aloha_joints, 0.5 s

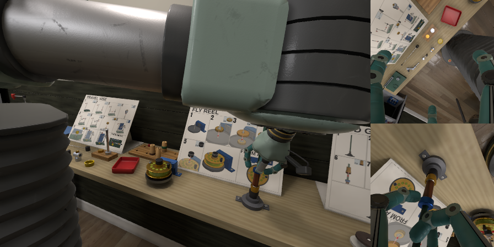R joints 84 57 -95 68 -93 72 36, 602 -414 124, 26 30 -92, -64 76 6, 37, tips 0 -30 138, -17 -10 95, -26 16 147. L joints 130 50 -90 108 -110 142 -81, 373 256 457, 0 0 -100, 0 -100 0, 142, tips 0 82 147, 71 -41 147, -71 -41 147. Torso joints 352. Base. Camera 102 -532 378, 75 62 -24, 65 -76 5
[2.277, 0.872, -1.571, 1.886, -1.912, 2.478, -1.409, 1.00, 0.000, 0.082, 0.147, 0.071, -0.041, 0.147, -0.071, -0.041, 0.147, 1.473, 1.000, -1.659, 1.194, -1.630, 1.263, 0.631, 0.26, 0.000, -0.030, 0.138, -0.017, -0.010, 0.095, -0.026, 0.016, 0.147, 0.352, 0.000, 0.000, 0.000]

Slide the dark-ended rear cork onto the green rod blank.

[2.278, 0.873, -1.570, 1.888, -1.912, 2.478, -1.407, 1.00, 0.000, 0.082, 0.147, 0.071, -0.041, 0.147, -0.071, -0.041, 0.147, 1.498, 1.128, -1.663, 1.442, -1.687, 1.245, 0.763, 0.27, 0.000, -0.030, 0.138, -0.018, -0.011, 0.095, -0.026, 0.016, 0.147, 0.352, 0.000, 0.000, 0.000]
